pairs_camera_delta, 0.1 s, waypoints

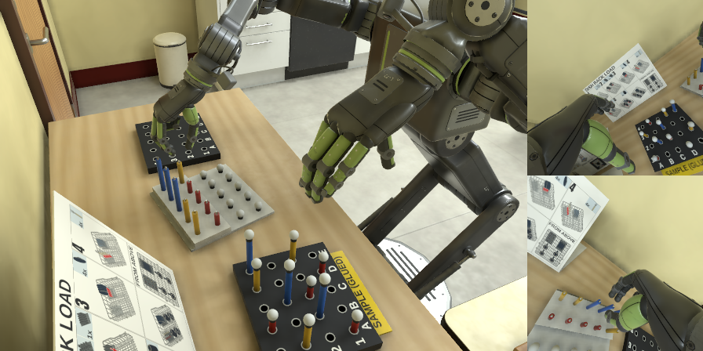R -176 -62 870, 0 79 62, -92 24 -30, 22, tips 15 29 124, 24 66 125, 6 65 125, -10 40 66, -22 39 60. L 109 -5 526, 0 79 61, 93 -23 30, 96, tips 15 12 123, 21 -106 124, 4 -106 125, -13 -107 122, -28 -104 102. Base. Camera 678, 0 -79 -61

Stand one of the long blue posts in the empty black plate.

R: position x=-9 y=+22 z=+7 rotation rx=-0.2 ry=+0.2 rz=+0.5 grip=-1 thumb thumb_x=+0 thumb_y=+0 thumb_z=+0 index index_x=+0 index_y=-1 index_z=+0 middle middle_x=+0 middle_y=+0 middle_z=+0 ring ring_x=+0 ring_y=-1 ring_z=+0 little little_x=+0 little_y=+0 little_z=+0 | L: position x=+0 y=+0 z=+0 rotation rx=-0.1 ry=+0.0 rz=+0.0 | base forward=+0 left=+0 turn_left=+0.0
